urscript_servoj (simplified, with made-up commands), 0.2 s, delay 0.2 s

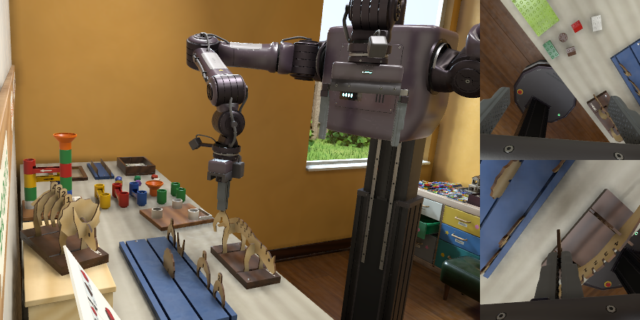R joints 93 52 -111 117 -72 -7 39, 397 -206 177, 0 0 -100, -91 -42 0, 3. L joints 150 28 -137 113 -59 42 -165, 442 158 413, 0 0 -100, 50 -87 0, 110. Torso joints 792. Camera 1110 506 512, -71 -67 -21, -69 72 7
right: servoj([1.6256, 0.8995, -1.9449, 2.0365, -1.2571, -0.1219, 0.6833])
right: rq_move(248)
left: servoj([2.6212, 0.4846, -2.3888, 1.9800, -1.0293, 0.7346, -2.8784])
left: rq_move(0)
set_torso([0.792])

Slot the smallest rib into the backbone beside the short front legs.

right: servoj([1.7056, 0.8648, -1.9729, 2.1687, -1.2699, -0.0993, 0.5345])
right: rq_move(255)
left: servoj([2.6230, 0.4842, -2.3888, 1.9787, -1.0304, 0.7371, -2.8799])
set_torso([0.790])
